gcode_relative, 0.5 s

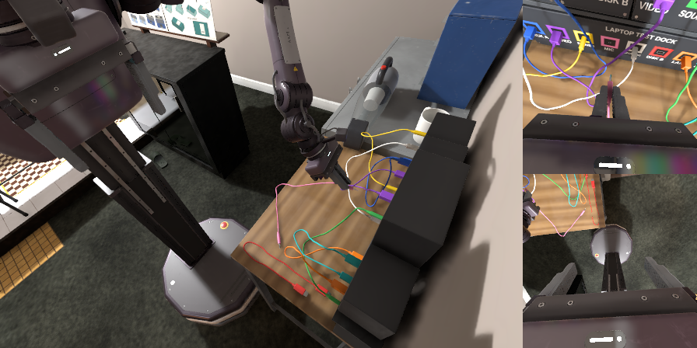R 308 -5 495, 0 0 -100, 0 -100 0, 110. L 486 343 104, 64 9 -77, 14 -99 0, 8. Base. Camera 627 -61 676, -49 41 -77, 77 61 -16

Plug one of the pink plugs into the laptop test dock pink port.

T2 G91 G1 X69.3 Y21.8 Z-27.0 A0.2 B-0.3 C-5.6 S0.0
